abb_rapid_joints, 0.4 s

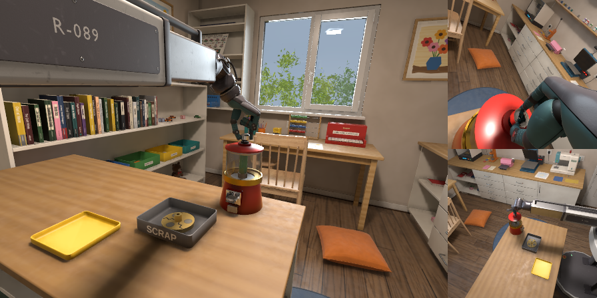R joints 0 92 209 -32 -73 63, 812 -83 246, 1 1 -100, 53 -85 0, 8, tips 14 27 121, 15 68 123, 7 32 72, -8 28 66, -17 31 57. Torso joints 701. Base. Camera 83 -236 380, 93 28 -24, 30 -95 4
MoveAbsJ [-0.1,92.2,209.2,-31.8,-72.9,62.8], vmax, fine, tool0;
g_MoveTo 7.9;
Set_thumb [14.2,27.1,121.5];
Set_index [14.9,68.2,122.9];
Set_middle [6.6,32.0,72.5];
Set_ring [-7.8,28.1,65.6];
Set_little [-16.8,30.9,57.0];
Set_torso [700.6];
Set_base [0.0,0.0,0.0];

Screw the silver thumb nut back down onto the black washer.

MoveAbsJ [-2.0,91.9,307.4,-35.1,-104.3,107.7], vmax, fine, tool0;
g_MoveTo 0.0;
Set_thumb [18.2,41.2,117.4];
Set_index [17.1,52.3,119.9];
Set_middle [6.6,32.1,70.8];
Set_ring [-7.8,29.2,63.4];
Set_little [-16.4,31.5,57.2];
Set_base [0.1,0.0,0.0];
